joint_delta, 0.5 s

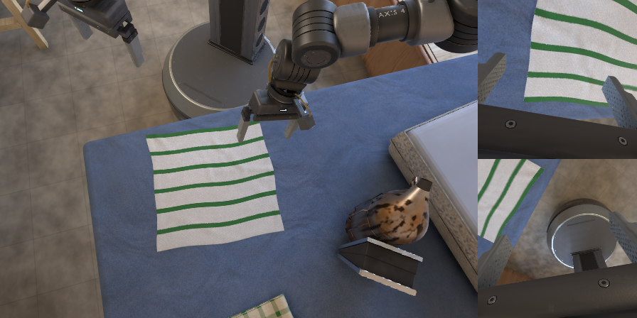R joints 132 -16 -128 76 -48 50 -171, 522 71 292, 1 0 -100, -1 -100 0, 110. L joints 100 65 -109 129 -69 -20 14, 452 381 106, 32 -3 -95, 63 -73 24, 110. Torso joints 589. Camera 772 462 803, -32 -14 -94, -49 87 4

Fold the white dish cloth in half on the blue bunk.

R441685545735526217684427 L520314368579440480747425
